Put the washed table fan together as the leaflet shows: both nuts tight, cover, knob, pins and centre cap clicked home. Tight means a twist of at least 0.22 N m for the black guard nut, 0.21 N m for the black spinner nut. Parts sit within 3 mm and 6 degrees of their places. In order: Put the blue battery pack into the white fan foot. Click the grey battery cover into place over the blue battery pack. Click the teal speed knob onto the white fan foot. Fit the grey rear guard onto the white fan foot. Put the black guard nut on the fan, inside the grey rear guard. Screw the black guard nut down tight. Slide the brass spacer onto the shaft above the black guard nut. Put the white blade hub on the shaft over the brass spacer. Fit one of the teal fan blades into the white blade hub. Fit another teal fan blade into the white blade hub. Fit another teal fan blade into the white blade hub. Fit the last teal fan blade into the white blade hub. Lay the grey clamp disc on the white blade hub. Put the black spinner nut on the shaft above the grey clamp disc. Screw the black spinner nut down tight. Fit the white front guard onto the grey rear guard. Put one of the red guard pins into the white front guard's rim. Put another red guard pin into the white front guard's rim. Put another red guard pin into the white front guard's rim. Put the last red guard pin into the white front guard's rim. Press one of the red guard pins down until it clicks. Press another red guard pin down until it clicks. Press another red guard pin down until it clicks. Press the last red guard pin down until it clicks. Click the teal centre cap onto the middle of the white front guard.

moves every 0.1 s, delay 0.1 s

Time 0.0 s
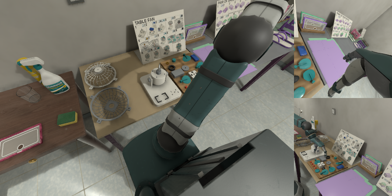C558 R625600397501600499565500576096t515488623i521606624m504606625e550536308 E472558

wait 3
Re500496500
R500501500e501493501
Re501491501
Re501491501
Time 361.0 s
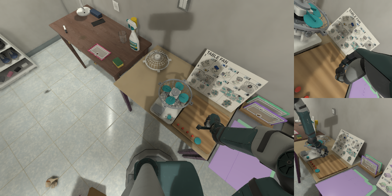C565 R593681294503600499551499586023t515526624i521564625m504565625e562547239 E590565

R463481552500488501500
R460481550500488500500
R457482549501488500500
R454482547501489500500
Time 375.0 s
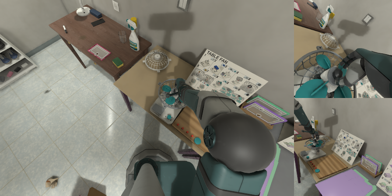C565 R549670346502599513514486598043t511515625i521573625m504573626e540554254 E590565

Rt506510499
Rt504511499
R501499501t503511499
R500499502t502512498
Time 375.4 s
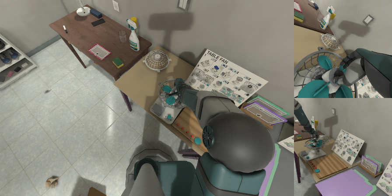C565 R548670346502599513514486598042t516516625i521573625m504573626e539554254 E590565

R497499505
R494499508500499500500t501512498
R491499502494498501500t500512498
R489499491486498502500t498513498
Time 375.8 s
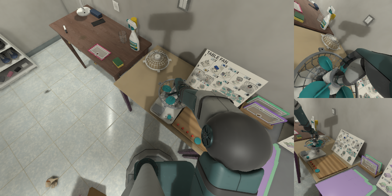C565 R547670347502599513513487598040t519518625i521573625m504573626e539555255 E590565

R490498484482498502500
R493499482482499502500t497498500
R500500491488501502500t498492501
R508500499494502501500
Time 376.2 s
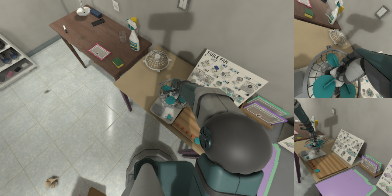C565 R543670341499600491511509599031t517529623i521573625m504577626e538553254 E590565

R513501499498502500500t499494501m500494498
R515501495500502500500
R515501495500503500500m500492498
R515501497500503500500m500490498
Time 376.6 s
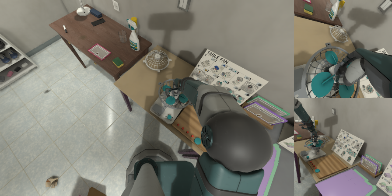C565 R547670340498599487513514598041t515521624i521574625m504579626e539554254 E590565

R515501495500503500500m500490498
R514500492500503500500i499494500m500493498
R511500499506502499500i499492500m500499500
R507500509514501497500i499490499m500503501
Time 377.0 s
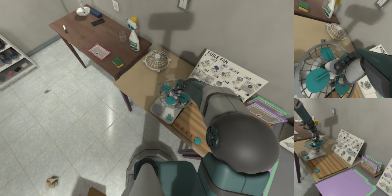C565 R552670339497599487517514598039t515520624i522579626m504569624e541554253 E590565

R502500516518500497500i500493499m500504501
R498499518518499497500i500499500m500503501
R494500510512498498500i500503500
R491500500505498499500m500501500
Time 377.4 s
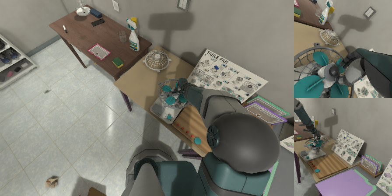C565 R553670346501600509517491598037t514519624i521570625m504572625e541554254 E590565

R488500498502498500500t504504500
R487500501501498500500t506505500
R488500505500498500500t507506500
R490499508499498500500t508508500
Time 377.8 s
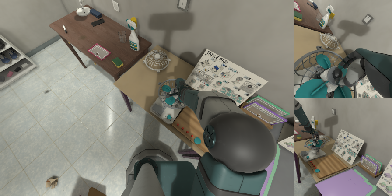C565 R549670346502599514514486598043t511515624i521573625m504573625e540554254 E590565

R490499501493499501500t506510499
R489499491486499502500t504511499
R490499483482499502500t501507499
R493500482482499502500t498499500
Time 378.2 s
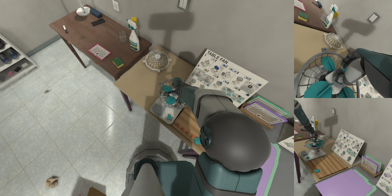C565 R545670345500600503512497599035t518523624i521573625m504573625e538554254 E590565

R501500491488500501500t496496500
R509501499495502501500t497496501
R513501499m499495499
R515501495500503500500m499494499
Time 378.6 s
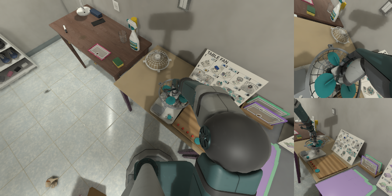C565 R544670340499599487511514598039t516521624i521573625m505578626e538554254 E590565

R515501495500503500500m499492499
R515501497499503500500i500499500m499490499
R515500494499503500500i500496500m500490499
R514500492501503500500i500494500m500493499
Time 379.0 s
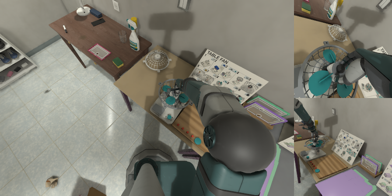C565 R549670340498599486515514598041t516520625i522578626m504575626e540554254 E590565

R511500499507502499500i499492500m500499500
R507500509514501498500i499490499m500504500
R502500516518500497500i499492499
R498500518518499497500i500499499
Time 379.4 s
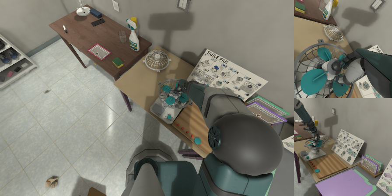C565 R553670341499600496518504598036t516520625i521572626m504570625e542554253 E590565

R494500510512498498500i500502500
R491499501505498499500i500503500
R489500499502498500500
R487500501501498500500t505505499i500501500
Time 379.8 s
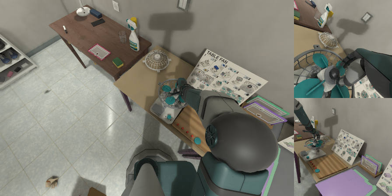C565 R551670346502599513516487598041t511516625i521572625m504573625e540554254 E590565

R488500505500498500500t507507499
R490499507499498500500t507509499
R490498501493498501500t506511499
R489498492487499502500t503512499
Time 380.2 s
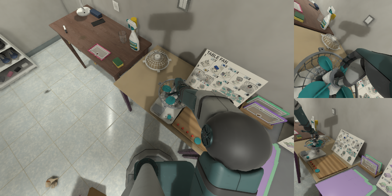C565 R547670347502599513513487598044t515514625i521573625m504573625e539555255 E590565

R492498490489499502500t501508499
Rt498499500
Rt497496500
Rt497495501
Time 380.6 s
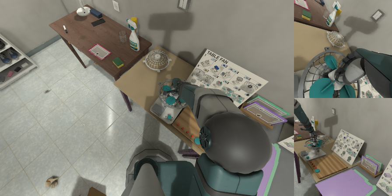C565 R544670343500600500511500599033t518525624i521573625m504573625e538554254 E590565

R500500499499500500500
R498500493493500501500
R496501487487500501500
R501500492489500501500
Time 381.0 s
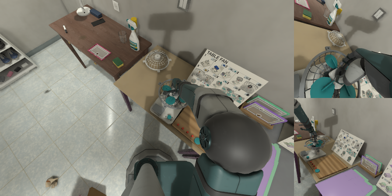C565 R544670342499600496511504599038t515520624i521573625m504573625e538553254 E590565

R508501498495501501500
R513501498498503500500m500494500
R515501495499503500500m499493499
R515501496500503500500m499491499
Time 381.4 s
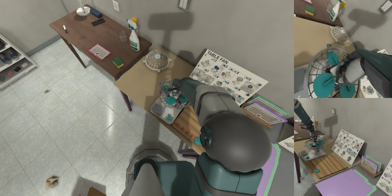C565 R545670340498599486512514598041t515520625i521573625m505579626e539554254 E590565

R515500497500503500500i500499500m499489498
R516500494500503500500m500490498
R515500491501503500500i499494500m501492498
R510500499507502499500i499492500m501499500
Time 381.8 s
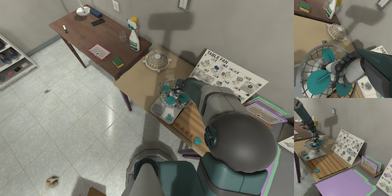C565 R551670339498599486516514598040t515520625i522579626m504571625e541554254 E590565

R506500510514501497500i499490499m500504500
R502499517518500497500i500492499m500505501
R498500518518499497500i500499500
R494500509512498498500i500502500
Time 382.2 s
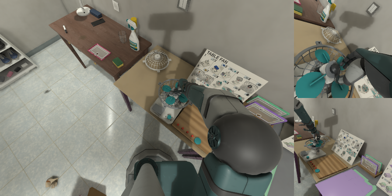C565 R553670344500600503518497598036t515520625i521570625m504572625e542554254 E590565

R491500500505498499500i500503500
R489500499501498500500t504504500
R487500501500498500500t506505500
R488499505500498500500t507506500i500501500
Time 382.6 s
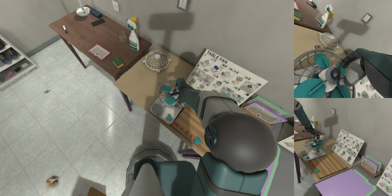C565 R550670346502599513515486598041t510516624i521572625m504573625e540554254 E590565

R490499507500498500500t508508499
R489499501494498501500t507511499
R488499491486499502500t504512498
R491499484482499502500t501508499
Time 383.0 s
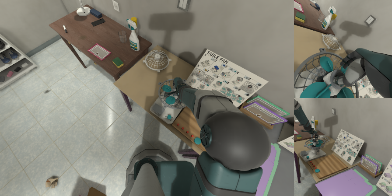C565 R546670346501599510512490599040t517518624i521573625m504573625e538554255 E590565

R494500482482499502500t498499500
R501500491488501502500t497496501
R508500499494502501500
R513500498498502500500m499495499
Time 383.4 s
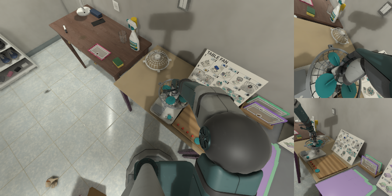C565 R543670340498599488511512599038t517523624i521573625m505578626e538554254 E590565

R515500495500503500500t499499500m499494498
R515500496500503500500t499499500m499492498
R515500497500503500500m499489498
R515500494500503500500i499496500m500489498
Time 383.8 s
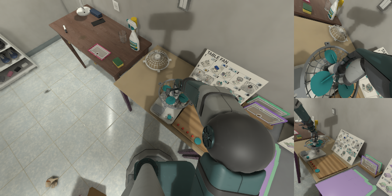C565 R548670340498599486514514598042t516521624i522577626m504579626e540554254 E590565

R515500491501503500500i499494500m500492498
R511500499507502499500i499491499m500497499
R507500510514500497500i499489499m500503501
R502500517518499497500i499491499m500505501
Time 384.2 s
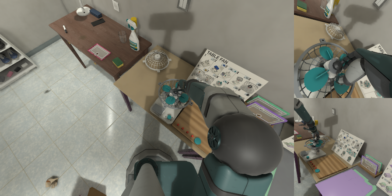C565 R553670339498599490518510598037t515520624i521577626m504568624e541553253 E590565

R498500518518499497500i500499500
R494500509512499498500i500503500
R491499500505498499500
R489500499t503505500
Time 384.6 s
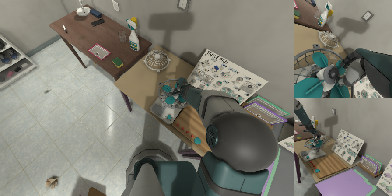C565 R552670346502599512516487598040t512517624i521571625m504573625e541555254 E590565

R487501501500498500500t506505500
R487500504500498500500t509506500
R489499507t511508500
R489499501494499501500t510510499
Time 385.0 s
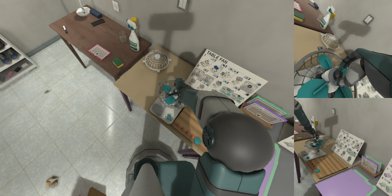C565 R548670346502599513513487598044t510514624i521573625m504573625e539554255 E590565

R488499492486498502500t509513499
R491499484482499502500t502507499
R494499482482500502500t497499500
R501499490488501502500t495496500
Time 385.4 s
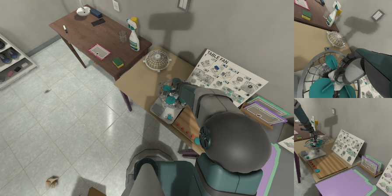C565 R544670342500600497511503599034t520524624i521573625m504573625e538554254 E590565

R507501499t496496501
R508502501498501500500m500493499
Rm500492499
Rm500492499
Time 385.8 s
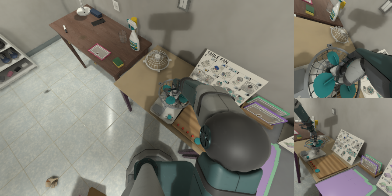C565 R545670341498599486512514598040t515521624i521573625m504578626e538554254 E590565

Rm500492499
R503500497m499491498
R507500495500502500500m499491498
R512500494m499490498
